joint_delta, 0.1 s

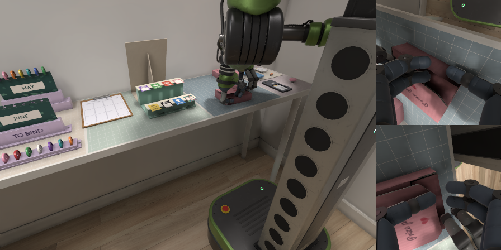R joints -37 -13 102 -12 -79 -130, 285 -37 847, -40 8 -91, -90 17 41, 12, tips 0 -11 125, 12 18 130, -12 18 130. L joints -35 -21 105 -8 -89 -50, 276 34 827, 5 -51 -86, -6 86 -51, 20, tips 0 19 130, 12 -18 130, -12 -18 130. Torso joints 754. Base. Camera -304 576 1199, 74 -39 -55, -48 -88 -3

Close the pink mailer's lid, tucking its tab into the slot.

R499500505506488497526t500474512i500500500m500500500 L497503491499498503499t500500500i500499500m500502504 T499 B500500500
